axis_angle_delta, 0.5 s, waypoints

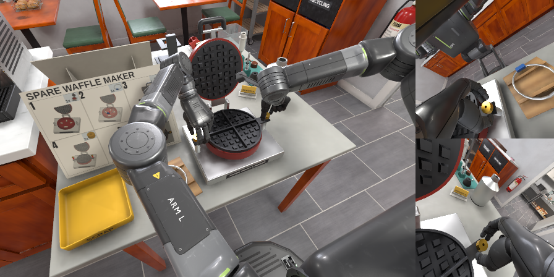R 530 -142 903, 1 0 -100, 52 -86 0, 33, tips 15 23 124, 24 71 125, 7 71 125, -10 40 66, -22 40 59. L 531 135 904, 0 -1 -100, 97 24 0, 33, tips 15 -23 124, 23 -71 125, 6 -71 125, -10 -41 66, -21 -39 60. Base. Camera 133 266 1394, 59 -25 -77, -39 -92 0

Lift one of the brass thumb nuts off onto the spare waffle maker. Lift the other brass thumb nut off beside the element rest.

right position: 0.0 0.0 0.0; rotation: -0.10 0.82 0.57 0.3; gripper: 2.3; thumb: 0.0 0.5 0.0; index: 0.0 -0.5 0.0; middle: 0.0 -0.5 0.0; little: 0.0 0.0 0.0
left position: 0.1 -0.1 0.1; rotation: 0.90 0.03 0.44 0.6; gripper: 2.5; thumb: 0.0 -0.4 0.0; index: 0.0 0.4 0.0; middle: 0.0 0.4 0.0; ring: 0.0 0.0 0.0; little: 0.0 0.0 0.0
base: 0.0 0.0 0.0
